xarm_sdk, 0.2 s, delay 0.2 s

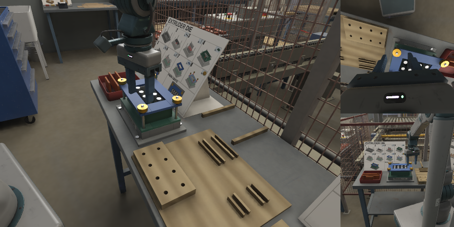R 460 -44 159, 0 0 -100, 4 100 0, 59. Base. Camera 143 -404 427, 64 51 -57, 64 -76 3
arm.set_servo_cartesian([459.7, -43.8, 159.4, 179.9, -0.2, 177.9])
arm.set_gripper_position(452)
base.move(0.0, 0.0, 0.0)

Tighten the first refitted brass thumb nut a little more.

arm.set_servo_cartesian([446.0, -38.8, 233.5, 179.9, -0.1, 177.9])
arm.set_gripper_position(538)
base.move(0.2, 0.1, 0.0)
